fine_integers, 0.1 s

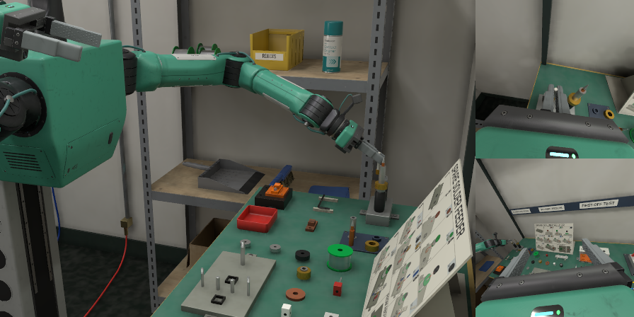R 384 -381 530, 91 31 -28, 31 -95 -3, 110. L 787 348 159, 84 -3 -55, -4 -100 0, 5. Base. Camera 819 -1051 622, -28 90 -33, 96 29 0
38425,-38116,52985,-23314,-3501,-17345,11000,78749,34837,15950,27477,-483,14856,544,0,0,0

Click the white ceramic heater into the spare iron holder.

38469,-38141,52954,-23310,-3505,-17353,11000,80173,36050,15726,27480,-601,14874,0,1,2,0
